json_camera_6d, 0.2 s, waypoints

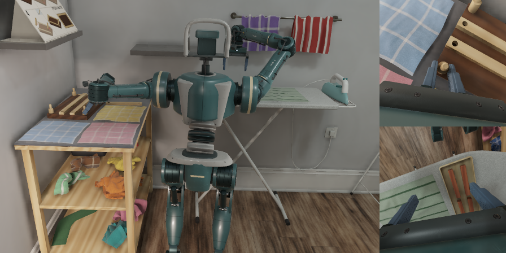R 258 -334 1875, -3 92 39, -99 -7 8, 110. L -558 -82 1745, -62 77 18, -22 -38 90, 22. Base. Camera 660, 3 -92 -39
{"right": {"position": [0.258, -0.334, 1.875], "rotation": [-0.103, 0.382, -0.918, -0.994, -0.069, 0.083], "gripper": 0.110}, "left": {"position": [-0.558, -0.082, 1.745], "rotation": [-0.757, -0.513, -0.405, -0.219, -0.384, 0.897], "gripper": 0.022}, "base": [0.000, 0.000, 0.000]}

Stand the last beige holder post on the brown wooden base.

{"right": {"position": [0.256, -0.334, 1.875], "rotation": [-0.103, 0.382, -0.918, -0.994, -0.066, 0.084], "gripper": 0.110}, "left": {"position": [-0.558, -0.071, 1.749], "rotation": [-0.769, -0.501, -0.397, -0.220, -0.375, 0.901], "gripper": 0.011}, "base": [0.001, 0.001, 0.000]}
